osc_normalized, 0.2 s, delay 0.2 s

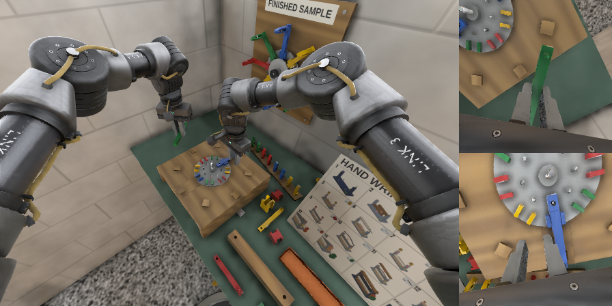R 598 -19 130, 1 -1 -100, 77 64 0, 24. L 674 189 199, 0 0 -100, 14 99 0, 13. Base. Head 0 47. Camera 130 1 667, 68 0 -73, 0 -100 0

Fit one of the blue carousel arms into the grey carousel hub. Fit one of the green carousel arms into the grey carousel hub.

[-0.283, -0.173, -0.003, 0.000, 0.000, 0.000, 0.64, -0.009, -0.098, 0.004, 0.001, 0.001, 0.616, 1.00, 0.000, 0.000, 0.000, 0.000, 0.000]
